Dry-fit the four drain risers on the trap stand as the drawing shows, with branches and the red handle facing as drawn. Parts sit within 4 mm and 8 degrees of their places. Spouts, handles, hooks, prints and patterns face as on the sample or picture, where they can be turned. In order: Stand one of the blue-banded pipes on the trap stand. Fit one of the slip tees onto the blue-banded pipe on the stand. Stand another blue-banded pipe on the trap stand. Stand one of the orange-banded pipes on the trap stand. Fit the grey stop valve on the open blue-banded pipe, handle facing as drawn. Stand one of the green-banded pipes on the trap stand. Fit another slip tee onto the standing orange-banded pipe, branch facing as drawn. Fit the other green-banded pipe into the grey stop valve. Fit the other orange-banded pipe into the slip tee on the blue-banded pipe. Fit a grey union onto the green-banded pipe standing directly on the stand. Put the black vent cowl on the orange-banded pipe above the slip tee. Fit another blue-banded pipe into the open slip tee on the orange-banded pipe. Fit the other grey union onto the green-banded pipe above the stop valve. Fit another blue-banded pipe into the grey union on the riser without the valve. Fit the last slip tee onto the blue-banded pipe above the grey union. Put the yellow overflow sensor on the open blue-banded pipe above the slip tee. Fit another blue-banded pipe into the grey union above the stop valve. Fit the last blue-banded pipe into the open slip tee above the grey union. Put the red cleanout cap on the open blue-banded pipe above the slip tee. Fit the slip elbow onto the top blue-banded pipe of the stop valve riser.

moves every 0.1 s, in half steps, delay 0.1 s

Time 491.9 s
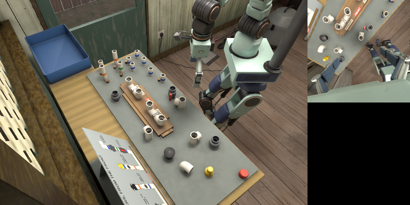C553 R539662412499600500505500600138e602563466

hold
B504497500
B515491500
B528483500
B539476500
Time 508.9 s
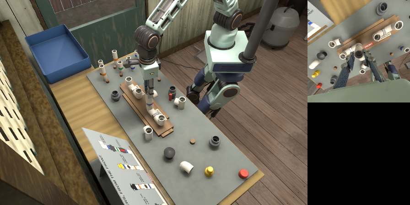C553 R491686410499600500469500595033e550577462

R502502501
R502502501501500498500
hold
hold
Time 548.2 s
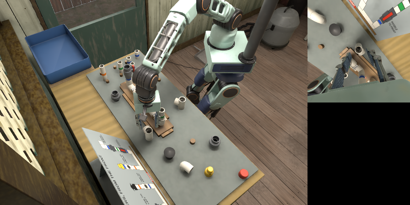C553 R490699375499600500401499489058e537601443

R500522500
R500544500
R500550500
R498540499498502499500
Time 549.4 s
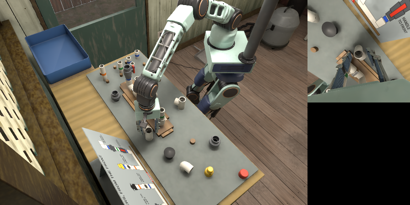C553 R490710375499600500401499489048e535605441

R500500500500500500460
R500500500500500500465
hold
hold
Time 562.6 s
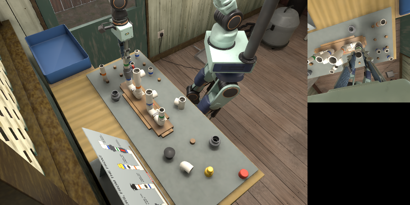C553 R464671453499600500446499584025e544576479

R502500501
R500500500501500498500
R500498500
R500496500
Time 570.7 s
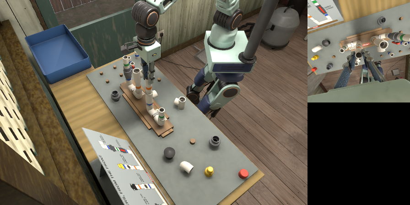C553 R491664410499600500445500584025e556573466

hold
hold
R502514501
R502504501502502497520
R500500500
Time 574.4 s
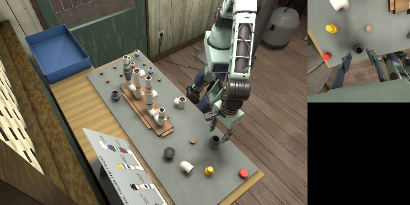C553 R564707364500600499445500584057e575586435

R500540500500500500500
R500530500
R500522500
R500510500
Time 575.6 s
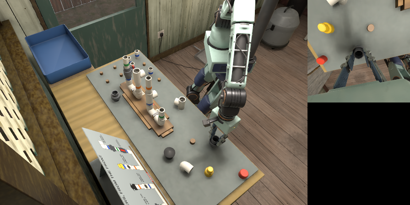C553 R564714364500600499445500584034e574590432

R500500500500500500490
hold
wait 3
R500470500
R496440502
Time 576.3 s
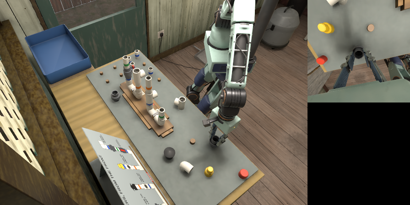C553 R564712364500600500445500584034e574589433

R476418510
R454416519
R434424527
R422434533
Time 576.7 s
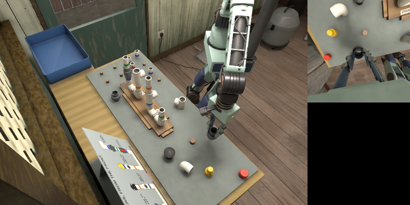C553 R557697367500600499445501584034e574583439

R416444535
R413450536
R412454537
R412456537
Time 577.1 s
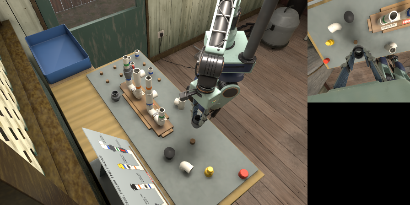C553 R537684376500600499445501584034e567577450

R409456538
R410460539e482496519
R408462540
R412468537
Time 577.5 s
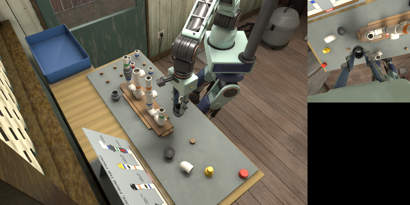C553 R520676383500600499445501584034e563576453

R425484532
R446500523
R473506510
R490502503
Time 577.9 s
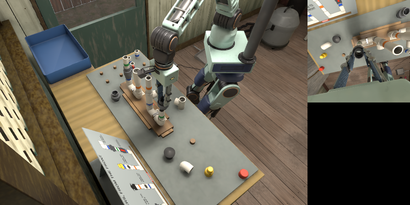C553 R505673389500600500445500584034e557578455

hold
hold
R500514500
R500528500
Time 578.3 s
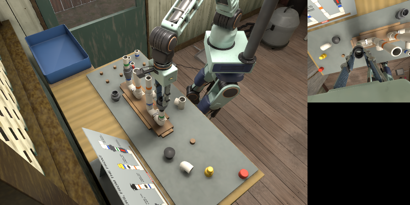C553 R505674389500600500445500584034e557578455

R500528500
R500518500
R500514500
R500516500
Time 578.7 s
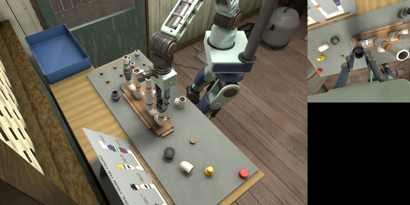C553 R505679389500600500445500584034e556579454

R500518500
R502518501
R500524500
R501528498
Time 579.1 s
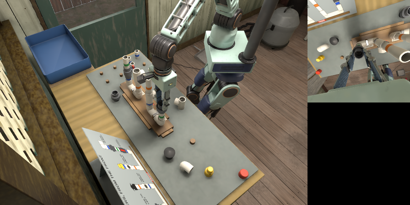C553 R505681389499600499445500584034e556579454

R502534501
R502536501
R502536501
R502534501
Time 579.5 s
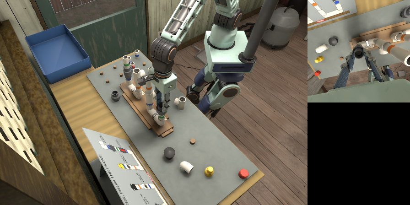C553 R505684389499600499445500584034e555580453

R502534501503500500500
hold
hold
hold
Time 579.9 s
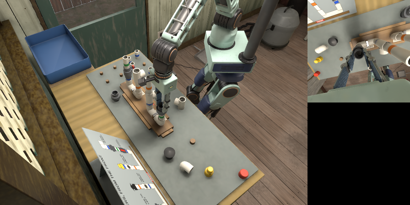C553 R505684389498600499445500584034e555580453

R502516501
R500504500
R502500501
R502498501501500498524
hold
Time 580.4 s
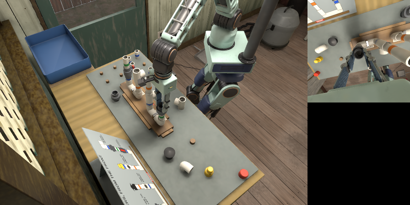C553 R505684389499600500445499584034e555580453

hold
hold
hold
hold
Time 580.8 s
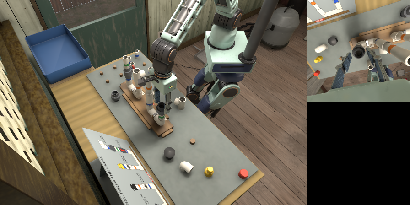C553 R505684390499600500445499584058e555580453

R500496500500500500514
R500472500
R500450493
R508450461500504500500
R515468427500506500500
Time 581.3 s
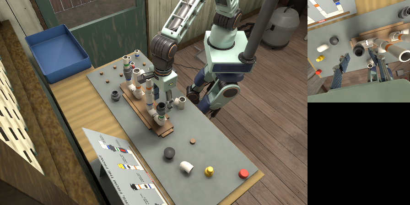C553 R505677388499600500446499584072e556579453

R518490407500506500500
R517506404500506500500
R519522405500506500500
R518538410500506500500
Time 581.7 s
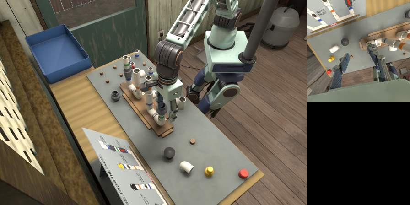C553 R509675369499600500450499586072e555591439

R514558426497506500500
R509574443497506500500
R506586460497506500500
R504592474497506500500
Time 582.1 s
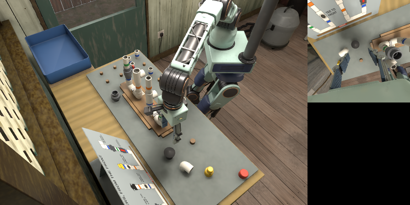C553 R512688354499600501454499589072e553604429

R502578487
R501558496500504500500
R500530500
hold
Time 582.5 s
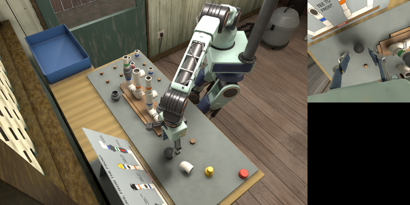C553 R512702351499600500456499590072e552610426

hold
hold
R497522500
R497544500
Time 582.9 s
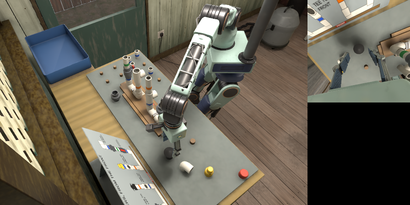C553 R512703351499600500457499590072e552610426

R499558502
R500556500
R500542500497500500500
R500528500
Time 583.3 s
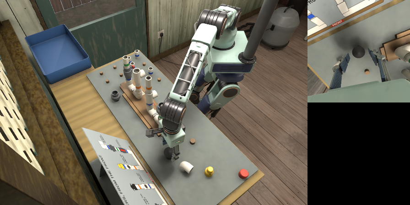C553 R512715351499600500457499590072e551615424

R500512500
hold
hold
R500498500500500500460
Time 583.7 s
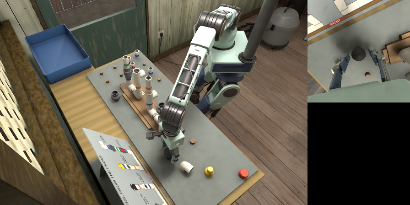C553 R512718351499600499457500590072e551615424

R500500500500500500460
R500500500500500500460
R500500500500500500460
R500500500500500500460
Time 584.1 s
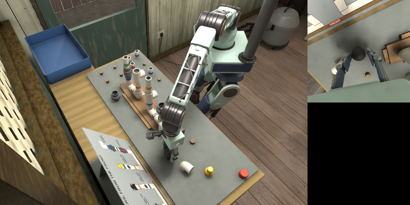C553 R512718351499600499457500590050e551615424

R500500500500500500490
R500500500500500500490
R500500500500500500490
hold
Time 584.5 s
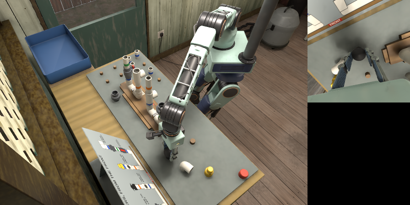C553 R512718351499600499457500590047e551615424

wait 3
R500470500
R499440502
R497414510
R492406521
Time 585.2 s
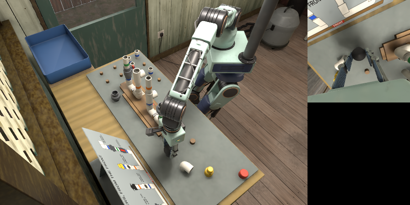C553 R512707352499600499457501590047e552609426

R488402533
R485408546
R482414553
R480418559
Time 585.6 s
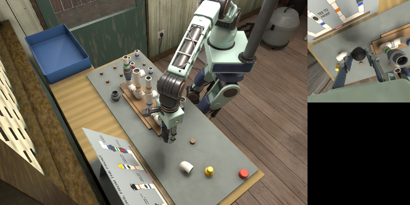C553 R508687361499600499457501590047e553596435

R477420562
R477422567
R474426570
R473426572
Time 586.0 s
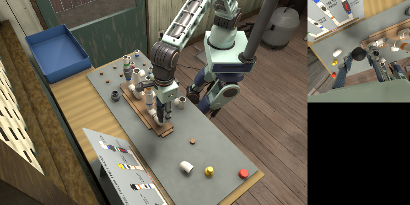C553 R503670376499600499457501590047e554585447

R475430573
R475432573
R474434575
R472436576
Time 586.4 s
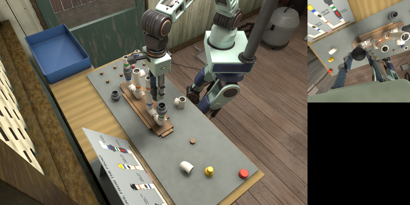C553 R498655392499600499457501590047e556577458

R472444581
R472454581
R477482562
R484510543
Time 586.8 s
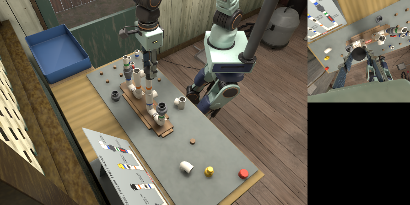C553 R493646408499600499457501590047e558572467

R492518519
R497506505
hold
hold
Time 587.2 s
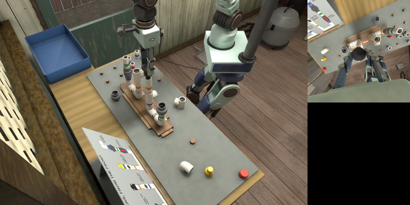C553 R491648411499600500457500590047e558572468

R501514498502500501500
R501528498
R501528498
R500518500
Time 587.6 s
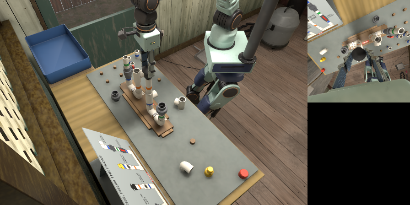C553 R492652410499600500457499590047e558572467

R502514501
R502516501
R500516500e501502491
R500516500
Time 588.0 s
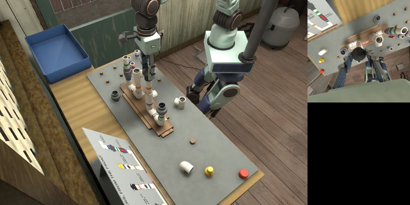C553 R492655410499600500457500590047e558572467

R500522500
R500526500
R500528500
R500530500
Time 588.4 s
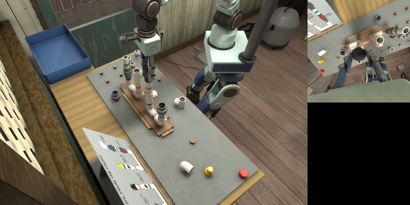C553 R492657410499600500457500590047e558572466

R500532500
R500530500
R500528500
hold
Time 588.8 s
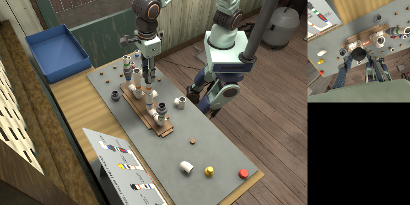C553 R492658410498600499457500590047e558572466

hold
R500514500
R500504500502500497524
R500500500
hold
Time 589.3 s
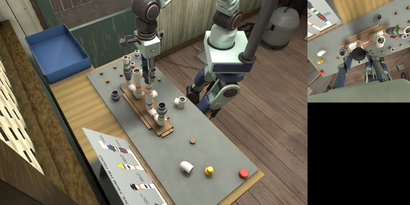C553 R492659410499600500457500590059e558573466

hold
hold
hold
R500496500
R500470500
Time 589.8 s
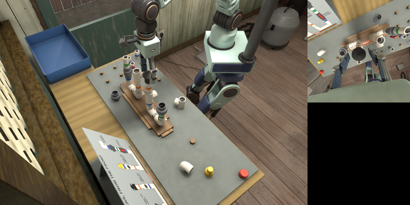C553 R492658410500600500457499590072e558573466

R499440504500500500474
R501426526
R503432551
R501472577
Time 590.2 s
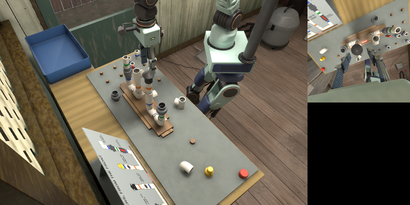C553 R492646414499600500457499590057e559571468

R501516594
R501546599
R501554594
R504562591
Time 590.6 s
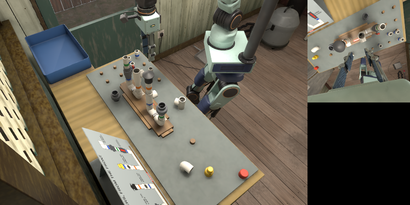C553 R492652436500600500457500590045e567565480

R503564588
R501566584
R502570583
R502574580
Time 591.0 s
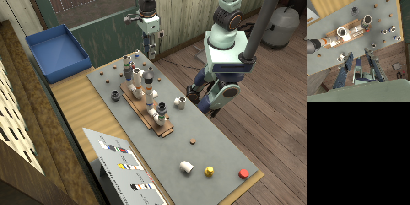C553 R493666455500600500457500590045e569564485

R501574577
R501580574
R503584568
R502590558
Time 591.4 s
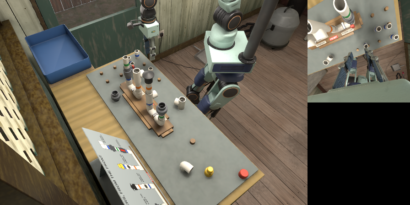C553 R493681469500600500457500590045e566565486

R501590547
R499580532
R501564516
R501534506
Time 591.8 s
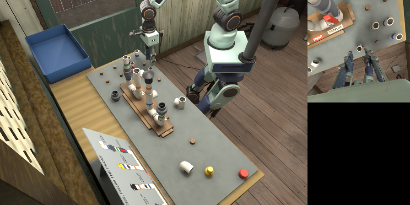C553 R494701478500600500457500590046e555569485

R500510500
hold
hold
R499520502
